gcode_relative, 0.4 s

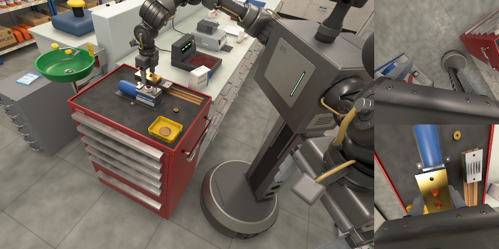R 615 -246 1032, 0 0 -100, -61 -79 0, 54. L 421 478 1256, 0 0 -100, 0 -100 0, 110. Camera 664 564 1576, -22 -66 -72, -97 21 10

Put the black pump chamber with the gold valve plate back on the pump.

T1 G91 G1 X-0.6 Y-0.3 Z-9.2 A0.0 B0.0 C0.0 S44.2
